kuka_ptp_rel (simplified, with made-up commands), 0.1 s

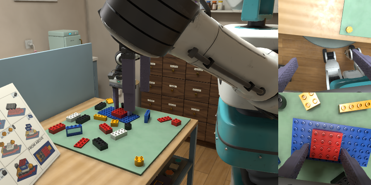R joints 99 42 -123 71 -74 67 -43, 553 -344 873, 0 0 -100, 92 -40 0, 74. L joints 125 43 -92 116 123 -98 75, 339 155 1145, 0 0 -100, 0 -100 0, 128. Torso joints 390. Base. Camera 184 715 1354, 25 -91 -33, -96 -26 0

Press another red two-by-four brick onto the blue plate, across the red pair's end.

R: PTP_REL {A1 1.05, A2 0.36, A3 0.21, A4 0.59, A5 0.06, A6 1.00, A7 0.18}
L: PTP_REL {A1 0.02, A2 0.03, A3 0.01, A4 0.06, A5 0.01, A6 0.01, A7 0.03}
